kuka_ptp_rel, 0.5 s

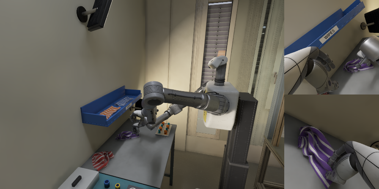R joints 46 23 -66 74 8 -75 93, 735 -123 21, 9 -4 -99, 90 -41 10, 11, tips 16 35 134, 25 64 135, 7 60 135, -11 61 131. L joints 99 57 -125 121 -1 -43 121, 635 90 263, 28 -13 -95, -86 41 -31, 37, tips 14 -24 134, 25 -77 135, 7 -77 135, -11 -77 131. Torso joints 851. Base. Camera 216 1178 831, 31 -91 -28, -95 -32 -1

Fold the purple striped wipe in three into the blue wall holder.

R: GRIP(0.4)
R: SET_thumb({thumb_x 0.0, thumb_y 3.3, thumb_z 0.8})
R: SET_index({index_x 0.1, index_y -7.3, index_z 0.2})
R: SET_middle({middle_x 0.2, middle_y -1.7, middle_z 0.4})
R: SET_ring({ring_x 0.0, ring_y -7.4, ring_z 0.2})
